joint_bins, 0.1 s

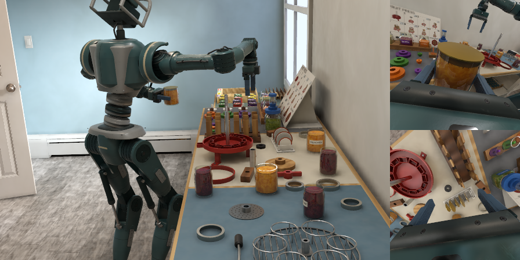R joints 126 85 -120 104 -86 95 -93, 381 -458 255, 0 0 -100, 93 38 0, 104. L joints 55 59 -94 114 17 22 -142, 391 54 171, 25 -96 -9, -97 -25 0, 80. Torso joints 461. Base. Camera -1370 -1671 699, 72 64 -28, 65 -75 -5

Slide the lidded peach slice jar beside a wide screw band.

128 128 128 128 128 128 128 240 128 128 128 128 128 127 128 163 128 111 117 127
